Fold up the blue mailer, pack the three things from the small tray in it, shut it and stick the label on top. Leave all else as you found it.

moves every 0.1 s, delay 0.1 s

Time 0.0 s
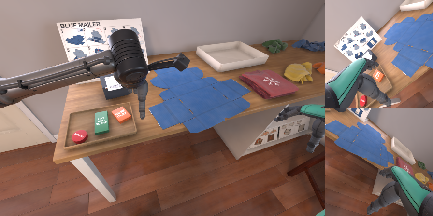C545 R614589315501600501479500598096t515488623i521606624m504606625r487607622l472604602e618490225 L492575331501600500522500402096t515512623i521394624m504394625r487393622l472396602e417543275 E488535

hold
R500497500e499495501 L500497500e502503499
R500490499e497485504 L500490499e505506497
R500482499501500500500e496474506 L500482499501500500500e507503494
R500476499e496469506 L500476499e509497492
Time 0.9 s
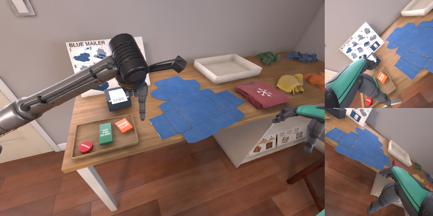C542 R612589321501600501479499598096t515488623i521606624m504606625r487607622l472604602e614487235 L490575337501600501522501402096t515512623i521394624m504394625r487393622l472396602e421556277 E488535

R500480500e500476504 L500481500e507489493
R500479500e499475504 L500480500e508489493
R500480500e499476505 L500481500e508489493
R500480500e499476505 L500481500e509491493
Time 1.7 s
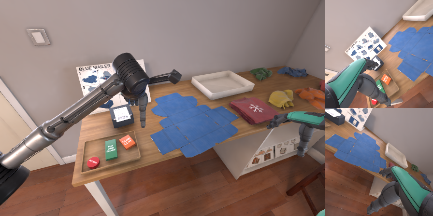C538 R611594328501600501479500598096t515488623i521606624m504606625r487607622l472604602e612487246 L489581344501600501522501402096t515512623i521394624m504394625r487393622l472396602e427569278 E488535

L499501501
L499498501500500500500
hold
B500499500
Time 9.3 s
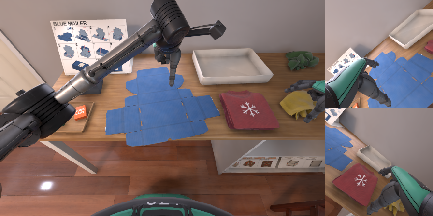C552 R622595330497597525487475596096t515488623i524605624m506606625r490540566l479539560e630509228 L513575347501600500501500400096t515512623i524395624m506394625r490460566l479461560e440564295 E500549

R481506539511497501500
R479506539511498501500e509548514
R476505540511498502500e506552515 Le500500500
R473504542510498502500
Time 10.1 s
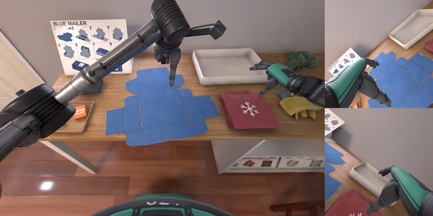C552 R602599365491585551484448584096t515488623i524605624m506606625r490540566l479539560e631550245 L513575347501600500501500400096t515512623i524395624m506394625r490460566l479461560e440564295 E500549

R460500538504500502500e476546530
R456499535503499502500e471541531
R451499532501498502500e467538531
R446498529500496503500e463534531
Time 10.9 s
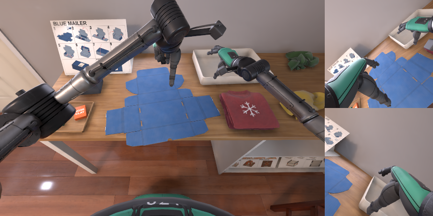C552 R561599392482585549482448583096t515488623i524605624m506606625r490540566l479539560e602578271 L513575347501600500501500400096t515512623i524395624m506394625r490460566l479461560e440564295 E500549

R499518497479503492500e480500518
R508517491478504492500e486497514
R508514488479503493500e487496513
R505511486480502494500e488496512
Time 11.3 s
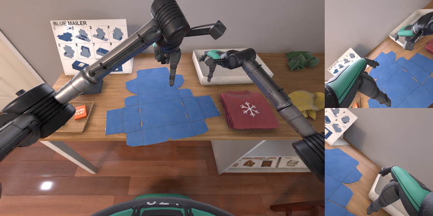C552 R560607389493597521481478596096t515488623i524605624m506606625r490540566l479539560e594577278 L513575347501600500501500400096t515512623i524395624m506394625r490460566l479461560e440564295 E500549

R504508485482501494500e489496511
R503506485484500495500e491496509
R502503485485500496500e491496508
R501502486487500497500e492496507
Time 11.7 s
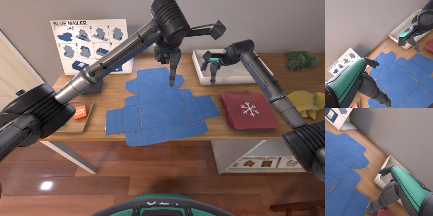C552 R563611382500600495481504598096t515488623i524605624m506606625r490540566l479539560e590576282 L513575347501600500501500400096t515512623i524395624m506394625r490460566l479461560e440564295 E500549

R500501488489500497500e494497506
R500500490492500498500e496497506
R500500493494499499500e496498504
R500499496496499499500
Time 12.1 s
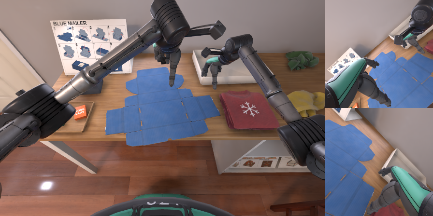C552 R563611377503598481482520596096t515488623i524605624m506606625r490540566l479539560e588575284 L513575347501600500501500400096t515512623i524395624m506394625r490460566l479461560e440564295 E500549

R500500497
hold
hold
hold
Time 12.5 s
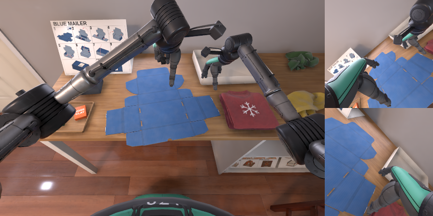C552 R563612376504598478481522596096t515488623i524605624m506606625r490540566l479539560e588575284 L513575347501600500501500400096t515512623i524395624m506394625r490460566l479461560e440564295 E500549

R499517501 L477513502498498500500
R498535501499500500500 L453527505495496500500
R497540501 L442533507494496499500
R498534502 L442532506494496499500
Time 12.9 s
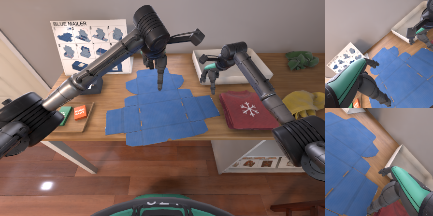C552 R562623376504597477481523595096t515488623i524605624m506606625r490540566l479539560e585577283 L498585349501600495505495400096t515512623i524395624m506394625r490460566l479461560e428569289 E500549

R499532501 L443532506495496500500
R500529501 L445532506495496500500e464504477
R500518500 L445532506494496500500e467501477
L444532506494495500500e471500477
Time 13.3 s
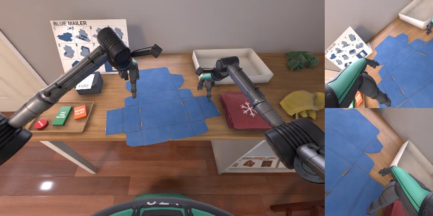C552 R562635377504597477481523595096t515488623i524605624m506606625r490540566l479539560e583579283 L474599351503599486511486402096t515512623i524395624m506394625r490460566l479461560e412571279 E500549

L445532506495496500500
L449534505495496500500
L459535505496497500500
L471537504498498501500
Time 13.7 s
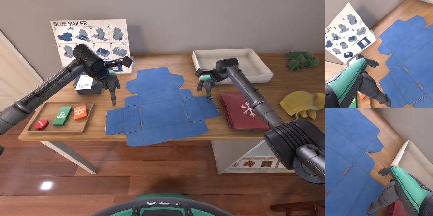C552 R562635377504597477481523596096t515488623i524605624m506606625r490540566l479539560e583579283 L452614353504598479517479404096t515512623i524395624m506394625r490460566l479461560e404572271 E500549

L484537503499498501500
L492536502
L497535502500500500500
L499533501
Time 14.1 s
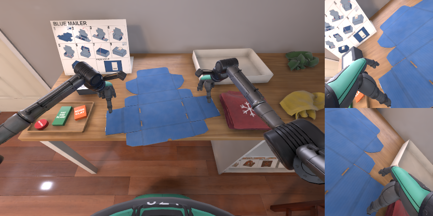C552 R562635377504597477481523596096t515488623i524605624m506606625r490540566l479539560e583579283 L447630355504597477518477404096t515512623i524395624m506394625r490460566l479461560e405575268 E500549

L500520501
hold
L501500500
hold
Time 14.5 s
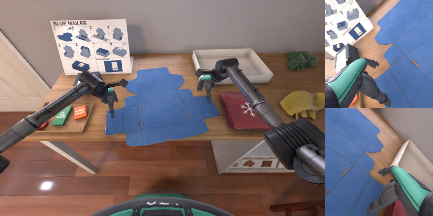C552 R562635377504597477481523596096t515488623i524605624m506606625r490540566l479539560e583579283 L447635355504597478518477404096t515512623i524395624m506394625r490460566l479461560e406577268 E500549

R500501500 L500501500
R502506501 L500506500
R503510502500499500500 L500512499500499500500
R503513502 L501515499
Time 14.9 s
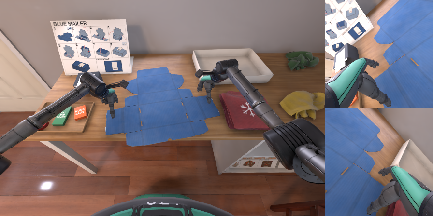C552 R563637377504597477481523595096t515488623i524605624m506606625r490540566l479539560e582579283 L448638355504597478519477404096t515512623i524395624m506394625r490460566l479461560e407578267 E500549

R503512502500499500500 L501514500500499500500
R502509501 L500510500
R501507499 L500507499
R501505499m500502500 Lm501498500
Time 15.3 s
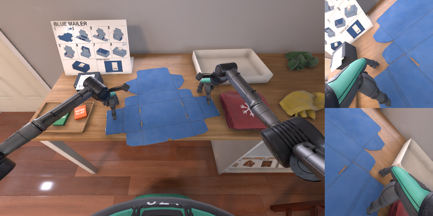C552 R564640379504598479480522596096t515488623i524605624m506605625r490540566l479539560e581579285 L448641356504598480520479404096t515512623i524395624m506395625r490460566l479461560e408579268 E500549

Rm500502500 L500505499
Lm501497501
R501505499m500503501
hold
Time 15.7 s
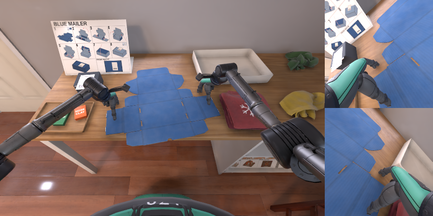C552 R564640379504598479480521596096t515488623i524605624m506605625r490540566l479539560e581579284 L448641356504598480520480404096t515512623i524395624m506395625r490460566l479461560e408579268 E500549

R501505498m500504501 L500504498m500496501
R503505493 L501504493m500496500
R504505487498500500500m500504500 L503505487
R505505483 L503505483
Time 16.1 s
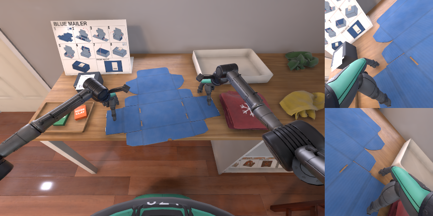C552 R564640376504598480480521596096t515488623i524605624m507612625r490540566l479539560e584581281 L448640353504598480520480404096t515512623i524395624m506388624r490460566l479461560e406579266 E500549

R505505481m500497501 L504504482m501504501
R504505477497502500500m500493502 L502504483497501500500m501508502
R503505472497504500500m500492502 L501504486497503499500m501509503
R503505467497505500500m500490502 L500504487497505499500m500510503
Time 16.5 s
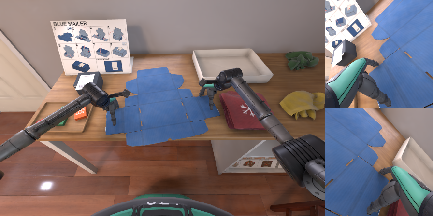C552 R565640367504598480482520596096t515488623i524606624m507613624r490540566l479539560e590585273 L449641347504598480518480404096t515512623i524394624m507387624r490460566l479461560e403579262 E500549

R503504464497506500500m499489502 L500504486497506500500m500511503
R504504463497506500500m499489502 L500505485497506500500m499512502
R504504463497506500500i500501500m499490502 L500505484497506499500m499511502
R503504463497506500500 L500504484497505499500m499510502
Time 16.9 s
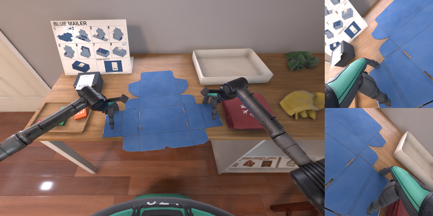C552 R566640353502598480490520597096t515488623i524605624m506607625r490540566l479539560e598589260 L449641342502598480510480402096t515512623i524394624m506393625r490460566l479461560e400577259 E500549

R503504465497506500500m500493502 L499504485497505500500m500509502
R503504469496505500500 L499505487497505500500
R503504472496505500500 L499505489497504500500
R502505476497504500500 L500504490497503500500m500506501
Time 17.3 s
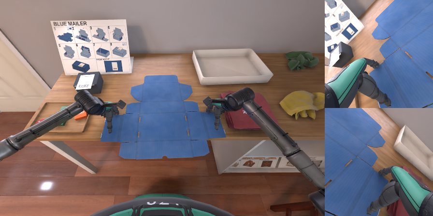C552 R567640340500598480497520598096t515488623i524605624m507605626r490540566l479539560e603590249 L449641338500598480503480402096t515512623i524394624m506395625r490460566l479461560e397576256 E500549

R502505480497503500500 L500504491497503500500m500505501
R501505485497502500500m499495501 L500505492
R501505489 L500505494497501500500m500504501
Rm499496501 Lm500504501
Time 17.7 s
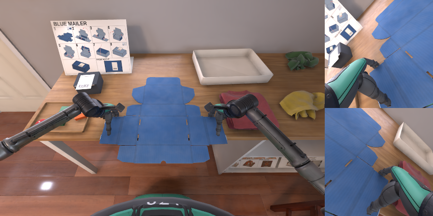C552 R567640335500598480500520598096t515488623i524605624m507605625r490540566l479539560e605590245 L449641336500598480500480402096t515512623i524394624m506395625r490460566l479461560e396575255 E500549

Lm500504501
R500504497497501500500 Lm500503502
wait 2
R502488503500494500500m499496501 L500487497502507499500m500502501
R503473509504487501500 L501470496506515498500
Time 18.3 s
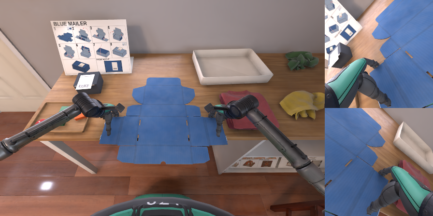C552 R567640334500598480499520598096t515488623i524605624m506605626r490540566l479539560e606589244 L449640335499598480499480402096t515512623i524394624m506396626r490460566l479461560e395574253 E500549

R502469514509482504500m500501500 L510464494508522498500m500498499
R498477514511479508500m501503499 L523472486507525498500m500497499
R497486515512477510500m501504499 L535486480504527497500m500497499
R496494514513476511500 L543498476502528497500
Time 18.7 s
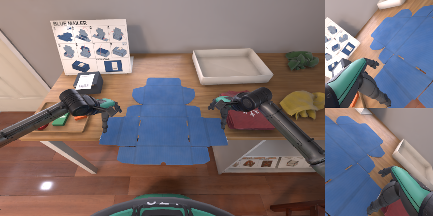C552 R567629340497600493470506595096t515488623i524605624m506604626r490540566l479539560e611584245 L455627332498600492466492406096t515512623i524394624m506395626r490460566l479461560e390568251 E500549

R495498515513477512500 L547502476501529498500
R495498515513477512500 L547503475501529498500
R495498515512477512500e491506510 L547503474501528498500
R494498514512477512500 L547503474501528498500
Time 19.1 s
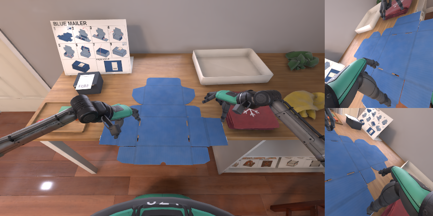C552 R564627347480598507440482578096t515488623i524605624m507606625r490540566l479539560e611584247 L475628321497600495430495429096t515512623i524394624m506394626r490460566l479461560e393572254 E500549

R493498514513476512500 L547503475501528498500
R493498515513476512500 L546503475501528498500
R493498515513476512500 L546504475500528498500
R493500515512477511500 L545505476500528498500
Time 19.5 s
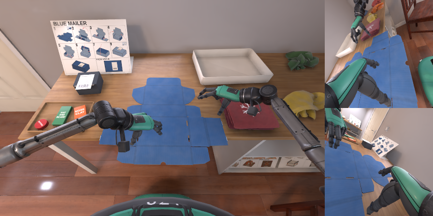C552 R561626354459590514423458548096t515488623i524605624m507606625r490540566l479539560e601587258 L495630310498600498407498464096t515512623i524394624m506394626r490460566l479461560e402578261 E500549

R494512512510481509500 L541509478501525498500
R496522507507487506500 L535514481501521498500
R497518503503493503500 L521521488500512499500
L508525496500504499500
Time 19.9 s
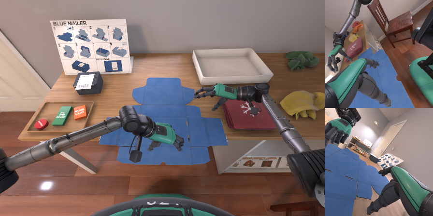C552 R559631359445582514421443522096t515488623i524605624m507606625r490540566l479539560e592584272 L512635301500600499400500498096t515512623i524394624m506394626r490460566l479461560e413584266 E500549

L501521499
R501500499 L500515500
L499511502
L500510502
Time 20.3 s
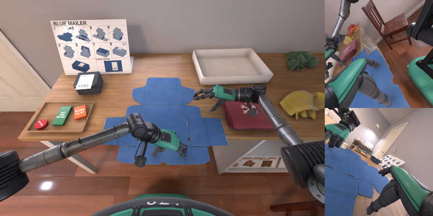C552 R559631359445582513421443521096t515488623i524605624m507606625r490540566l479539560e592584273 L513643301501600499400501500096t515512623i524394624m506394626r490460566l479461560e414586265 E500549

L500511502
L500510502
L499506501
Lm499500500
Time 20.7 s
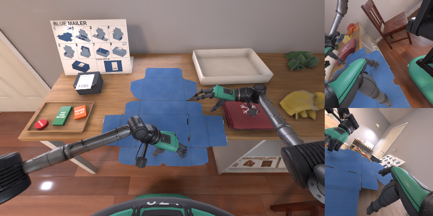C552 R559631359445582513421443522096t515488623i524605624m507606625r490540566l479539560e592584273 L513647302501600499400501499096t515512623i524394624m507394625r490460566l479461560e415587265 E500549

hold
hold
Rt499510501i498507497m498514496
Rt498518503
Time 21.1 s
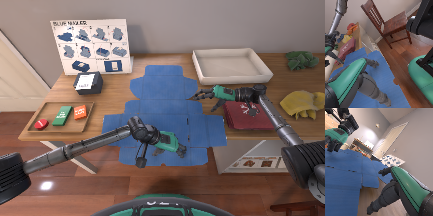C552 R559631359445582513421443522096t515488623i524605624m507606625r490540566l479539560e592584273 L513647302501600499400501499096t515512623i524394624m506393625r490460566l479461560e415586265 E500549

Rt498534503m498512496
Rt499530501i500506497m499507498
Rt500528499i501506497
Rt502522498m500504500
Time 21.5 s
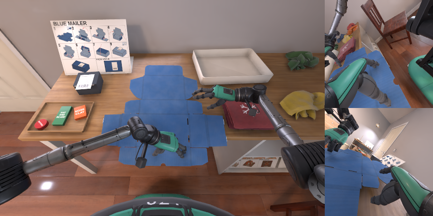C552 R559631359445582513421443522080t513521626i522611622m504622621r490540566l479539560e592584273 L513647302501600499400501499096t515512623i524394624m506393625r490460566l479461560e415586265 E500549

Ri501506497m500503500 Lm499501500
Ri500506497m500503500
Ri500506497
Ri500506497
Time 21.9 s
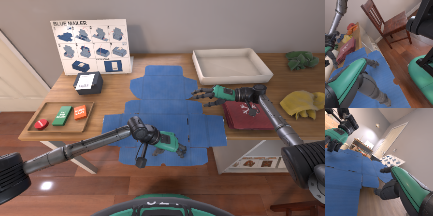C552 R559631359445582513421443522067t515538625i523615620m504626621r490540566l479539560e592584273 L513647302501600499400501499096t515512623i524394624m506393625r490460566l479461560e415586265 E500549

Ri500506497
Ri500505497
R500501500 Lm499502501
R499510500501500500500
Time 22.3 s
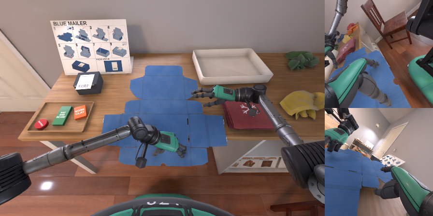C552 R559631359445582513421443522070t515539625i523621617m504627621r490540566l479539560e591584273 L513647302501600499400501499096t515512623i524394624m506393625r490460566l479461560e415586265 E500549

R499519500
R497522501501500500500
R495520501501499500500 Lm499502500
R491512500 L500501500
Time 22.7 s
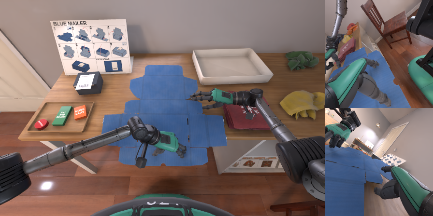C552 R558639359445582514421443521071t515539625i523622616m504627621r490540566l479539560e587582278 L513647302501600499400501499096t515512623i524394624m506393626r490460566l479461560e415587265 E500549

R487504500
R485501500
R486500499 L500498500
R491500500 L500489500500500501500
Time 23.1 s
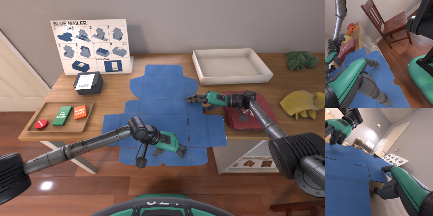C552 R553641359445582514420443520070t515539624i523622616m504627621r490540566l479539560e585584277 L513647302501600499400501499096t515512623i524394624m506394625r490460566l479461560e415587265 E500549

L499481502e495492507
R500499500t500500499 L496479511501500501500
Rt500502499 L492482522
Rt501502498 L488489533m501499500
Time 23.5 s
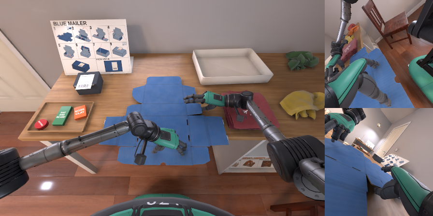C552 R551641359445582514420443520070t515539624i523622616m504627621r490540566l479539560e585585276 L512640305500600501400500500096t515512623i524394624m505395625r490460566l479461560e413583268 E500549

Rt501504498 L486495542
Rt501504498 L485498545
Rt501504499 L486500544
Rt501502500 L490507534
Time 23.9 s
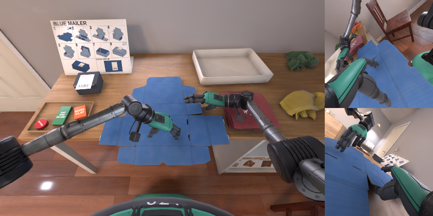C552 R551641359445582514420443520067t516543622i523622616m504627621r490540566l479539560e585585276 L506638322500600500400500500096t515512623i524394624m506394625r490460566l479461560e417580274 E500549

Rt499500502 L494512522
Rt499497503 L498509510
Rt498495503 L500503503
Rt498494502
